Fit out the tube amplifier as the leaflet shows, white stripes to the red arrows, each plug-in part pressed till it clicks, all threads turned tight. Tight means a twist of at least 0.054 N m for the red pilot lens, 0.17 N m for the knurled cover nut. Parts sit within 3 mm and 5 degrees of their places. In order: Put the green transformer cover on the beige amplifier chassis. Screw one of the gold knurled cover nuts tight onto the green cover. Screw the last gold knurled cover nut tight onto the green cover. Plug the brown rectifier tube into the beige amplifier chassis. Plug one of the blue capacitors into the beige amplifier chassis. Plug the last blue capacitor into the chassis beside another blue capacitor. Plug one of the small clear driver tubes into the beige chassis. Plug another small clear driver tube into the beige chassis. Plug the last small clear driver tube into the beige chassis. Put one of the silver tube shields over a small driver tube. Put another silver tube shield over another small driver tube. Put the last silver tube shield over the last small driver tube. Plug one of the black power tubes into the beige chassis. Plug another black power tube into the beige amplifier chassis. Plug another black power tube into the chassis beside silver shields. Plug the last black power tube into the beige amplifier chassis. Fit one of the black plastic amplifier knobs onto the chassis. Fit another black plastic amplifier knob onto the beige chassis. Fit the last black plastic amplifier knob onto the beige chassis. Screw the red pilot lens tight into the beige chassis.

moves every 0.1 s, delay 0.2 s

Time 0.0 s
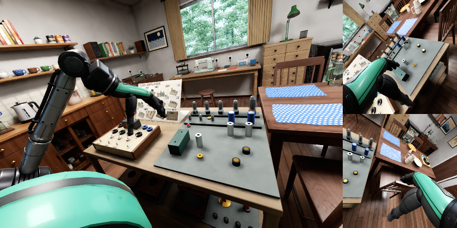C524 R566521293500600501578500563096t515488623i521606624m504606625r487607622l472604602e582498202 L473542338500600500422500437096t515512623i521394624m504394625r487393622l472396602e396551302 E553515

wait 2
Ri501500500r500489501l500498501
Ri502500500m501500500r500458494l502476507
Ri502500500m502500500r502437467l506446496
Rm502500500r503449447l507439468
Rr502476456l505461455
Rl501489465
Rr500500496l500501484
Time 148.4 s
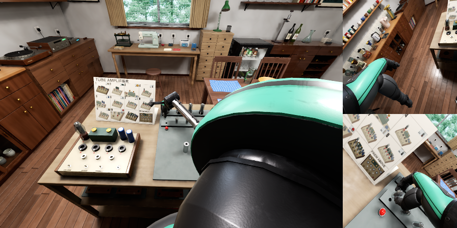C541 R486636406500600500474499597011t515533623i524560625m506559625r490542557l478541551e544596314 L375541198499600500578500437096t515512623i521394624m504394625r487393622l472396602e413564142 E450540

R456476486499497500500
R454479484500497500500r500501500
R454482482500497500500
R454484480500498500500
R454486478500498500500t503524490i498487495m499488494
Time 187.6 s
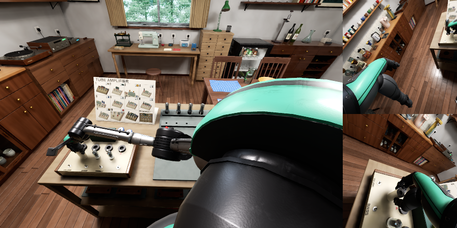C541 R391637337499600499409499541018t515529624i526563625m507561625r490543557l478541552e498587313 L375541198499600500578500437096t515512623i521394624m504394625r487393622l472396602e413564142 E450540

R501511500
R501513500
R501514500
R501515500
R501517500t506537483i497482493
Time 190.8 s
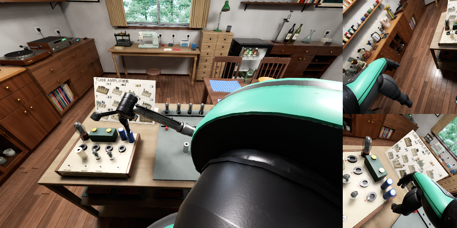C541 R455615358498600500460499592054t515512624i524581625m506582625r490540566l478539560e545592319 L375542198499600500578500437096t515512623i521394624m504394625r487393622l472396602e413564142 E450540

R554511504500516499500
R554512502499515499500
R554513501499515499500
R553515499500515499500
R553516497500516498500
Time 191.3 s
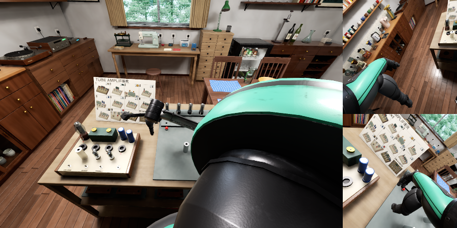C541 R481621359498600500485500599054t515512624i524581625m506582625r490540566l478539560e567588311 L375541198499600500578500437096t515512623i521394624m504394625r487393622l472396602e413564142 E450540

R553518496500516499500
R552520494500515499500e528492467
R550521492500515499500e524492467
R543521492500514499500e517495469
R535522493500512499500e511497474
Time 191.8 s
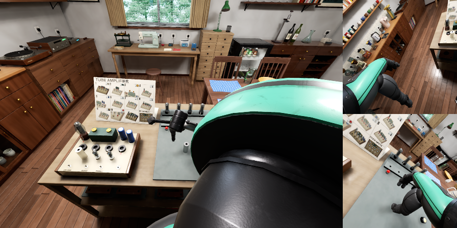C541 R509630357499600500514500599054t515512624i524581625m506582625r490540566l478539560e584585294 L375541198499600500578500437096t515512623i521394624m504394625r487393622l472396602e413564142 E450540

R523520495500508499500
R513517496500504499500
R506511498
hold
hold
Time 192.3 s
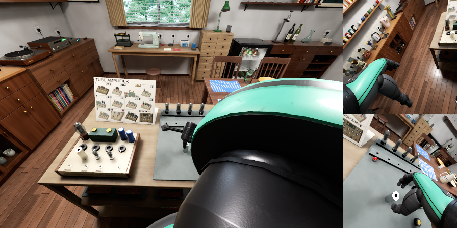C541 R521640354500600500527500596054t515512624i524581625m506582625r490540566l478539560e587584285 L375542198499600500578500437096t515512623i521394624m504394625r487393622l472396602e413564142 E450540

hold
R502506500t500505500i500495500m500495500
R504513501
R504517501t500505500i500495500m500495500
R501518500t500504500i500495500m500495500
R500514500t500504500i500495500m500496500
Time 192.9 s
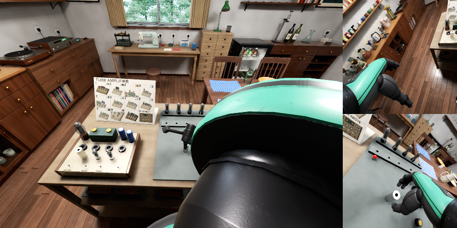C541 R522643355500600500527500596046t515516624i524577625m506577625r490540566l478539560e587585284 L375542198499600500578500437096t515512623i521394624m504394625r487393622l472396602e413564142 E450540

R500509500i500495500m500496500
Rt500503500i500495500m500496500
Rt500504500i500495500m500496500
Ri500495500m500496500
Rt500504500i500494500m500496500
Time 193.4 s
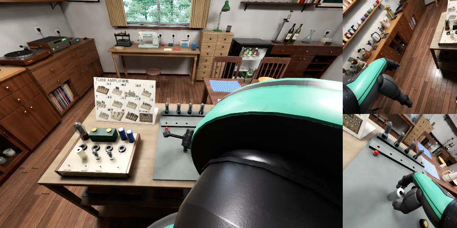C541 R522649355500600500527500596034t515521624i524569626m506571625r490540566l478539560e586586284 L375542198499600500578500437096t515512623i521394624m504394625r487393622l472396602e413564142 E450540

Rt500504500i500494500m500496500
Rt500504500i500494500m500496500
Rt500499500i500499499m500496500
Rm500496500
Rm500496500
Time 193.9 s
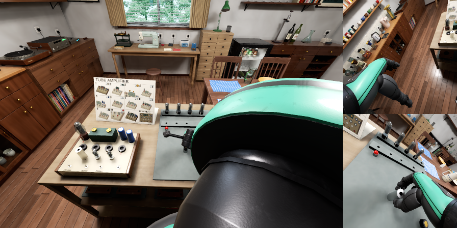C541 R522649355500600500527500596024t515525624i524563626m506565625r490540566l478539560e586586284 L375542198499600500578500437096t515512623i521394624m504394625r487393622l472396602e413564142 E450540

R500499500m500496500
R499494500t500502500i500501500m500501500e502497504
R496488500500499500500t501507499i499499500m500499499r500500499l500501499
R487484498500495500500t501510498i499497499m500498498r500500497l501500497
R477482496500492500500t500507499i499497500
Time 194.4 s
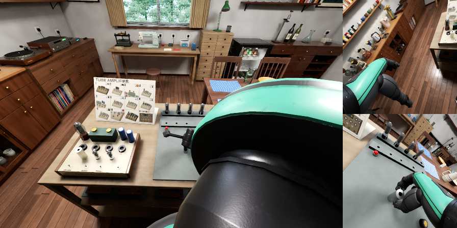C541 R521647355500600500527500596024t515523624i524563625m506562625r490540566l478539560e586585285 L375542198499600500578500437096t515512623i521394624m504394625r487393622l472396602e413564142 E450540

R466481494500489500500t500507499i500496499m500496499r500500497l501501497
R459480493499487500500t500508499m500495499r500500497l501501497
R454480493499486500500t501509498i499495498e483507527
R452481493500486500500t501511498m500495498r500500497l500500498e479508528
R451482492500486500500t501512497i499495499m500494498r500500497l500500498e475509526
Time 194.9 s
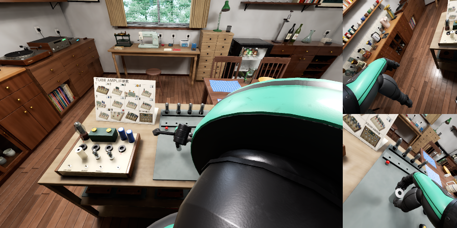C541 R505637352500600500508500600022t515526624i524563625m506562625r490540561l479540555e581587294 L375541198499600500578500437096t515512623i521394624m504394625r487393622l472396602e413564142 E450540

R451483492500485501500t501513497m500493497l500500498e472510524
R451484492500485501500i499494498r500501498l500501498e469510522
R451485492499486500500i499494498r500501498
R450484492499486501500
R450486492500485501500
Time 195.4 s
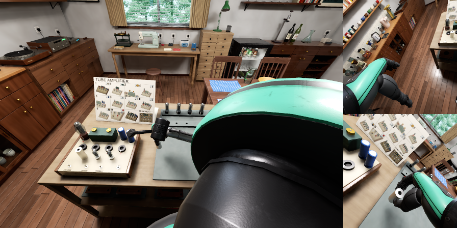C541 R478628347501600500481500598021t515526624i523562625m507561625r490540558l479540552e564593307 L375541198499600500578500437096t515512623i521394624m504394625r487393622l472396602e413564142 E450540

R450486492500485501500r499501499l500501499
R450487492500485501500
R449488491500485501500
R449489491499486501500r500502499
R449490492499486501500
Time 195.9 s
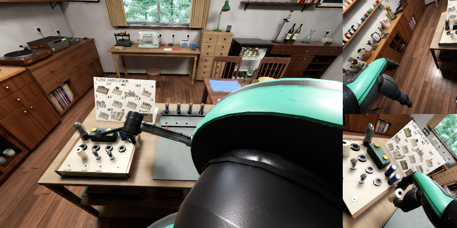C541 R451620343501600500454500589021t515526624i523562625m507561625r490541556l478542551e542596314 L375541198499600500578500437096t515512623i521394624m504394625r487393622l472396602e413564142 E450540

R449492492500485501500
R449494492500486501500
R451496492500486501500
R457501492500488501500
R465506494500490501500
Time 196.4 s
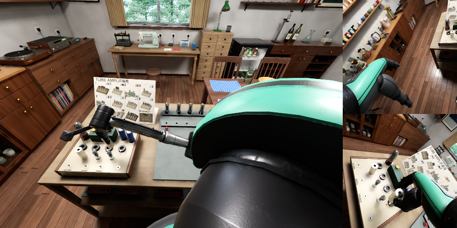C541 R423615338501600500432501573021t515526624i523562625m507561625r490543556l478542551e519593316 L375541198499600500578500437096t515512623i521394624m504394625r487393622l472396602e413564142 E450540

R477510496499494501500
R488512498499497501500
R495508499
hold
R501501500500500501500
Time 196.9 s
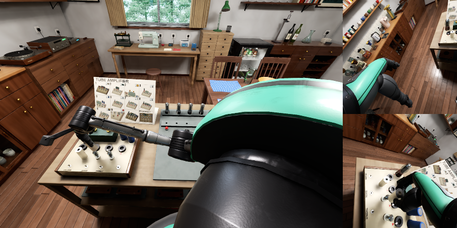C541 R409619335501600500423501563021t515526624i523562625m507561625r490543556l478542551e511592315 L375541198499600500578500437096t515512623i521394624m504394625r487393622l472396602e413564142 E450540

hold
R500500500
hold
hold
R501500502497500503500
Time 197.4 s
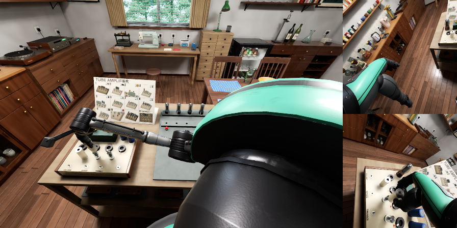C541 R409620335500600500423500563021t515526624i523562625m507561625r490543556l478542551e511592315 L375541198499600500578500437096t515512623i521394624m504394625r487393622l472396602e413564142 E450540

R501500503495500506500
R502501504493500507500
R502501503493500507500
R501501502
hold
